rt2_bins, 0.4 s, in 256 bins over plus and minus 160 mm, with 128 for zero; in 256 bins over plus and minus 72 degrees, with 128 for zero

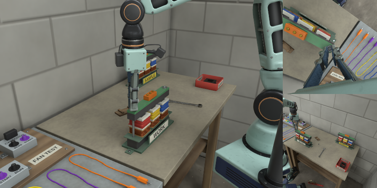R 308 327 172, 1 1 -100, -94 35 -1, 12. Base. Camera -319 717 530, 76 -51 -40, -56 -83 0

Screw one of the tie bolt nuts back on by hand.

0 128 128 128 128 127 128 214 128 128 128
